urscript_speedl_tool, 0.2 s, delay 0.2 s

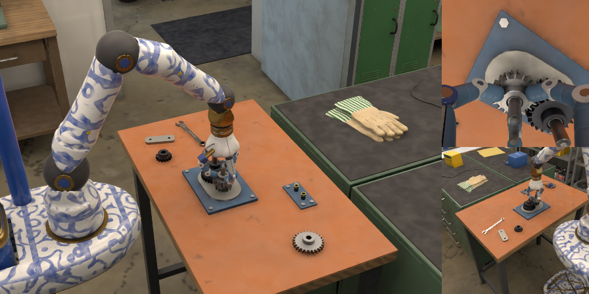R -13 1019 1331, 1 100 -1, -43 2 90, 28, tips 0 -23 132, 20 10 132, -18 10 132. Base. Camera 1078, -1 57 82, 100 2 0

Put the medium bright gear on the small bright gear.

speedl(in_tool([0.000, -0.001, -0.072, 0.00, 0.00, 0.00]), a=5)
rq_move(185)
set_thumb([0.000, -0.025, 0.000])
set_index([0.027, 0.015, 0.002])
set_middle([-0.028, 0.014, 0.002])
set_base([0.000, 0.000, 0.00])
